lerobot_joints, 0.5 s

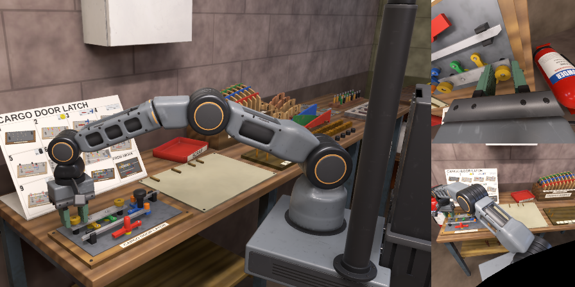R joints -30 60 51 1 69 -126, 593 306 53, -1 0 -100, 41 91 0, 33. Torso joints 510. Base. Camera -83 941 562, 40 -86 -33, -90 -43 3
{"j1.pos": -29.7, "j2.pos": 60.4, "j3.pos": 51.3, "j4.pos": 0.5, "j5.pos": 68.7, "j6.pos": -126.4, "grip.pos": 35, "t1.pos": 509.9, "forward.pos": 0.0, "left.pos": 0.0, "turn_left.pos": 0.0}

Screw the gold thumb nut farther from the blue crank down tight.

{"j1.pos": -29.7, "j2.pos": 60.6, "j3.pos": 50.8, "j4.pos": 0.4, "j5.pos": 69.1, "j6.pos": -143.9, "grip.pos": 0, "t1.pos": 509.9, "forward.pos": 0.0, "left.pos": 0.0, "turn_left.pos": 0.0}
